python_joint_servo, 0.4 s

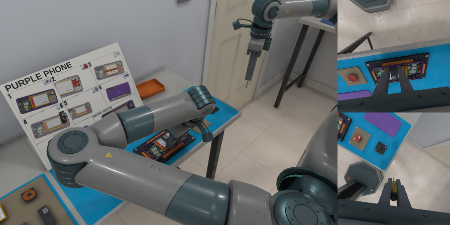R joints 122 57 -102 124 -67 93 -136, 463 -287 999, 0 0 -100, 37 -93 0, 14. L joints 96 32 -91 136 -107 92 102, 501 98 878, 37 -1 -93, 3 100 0, 25. Torso joints 579. Base. Camera 83 537 1545, 53 -53 -66, -70 -71 0
right.servo_j([2.138, 0.989, -1.780, 2.164, -1.171, 1.626, -2.368])
right.gripper.move(0.014)
left.servo_j([1.669, 0.551, -1.595, 2.368, -1.871, 1.613, 1.786])
left.gripper.move(0.025)
torso.move(0.579)
base.move(0.000, 0.000, 0.000)

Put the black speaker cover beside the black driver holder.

right.gripper.move(0.000)
left.servo_j([1.686, 0.550, -1.578, 2.366, -1.842, 1.619, 1.783])
left.gripper.move(0.023)
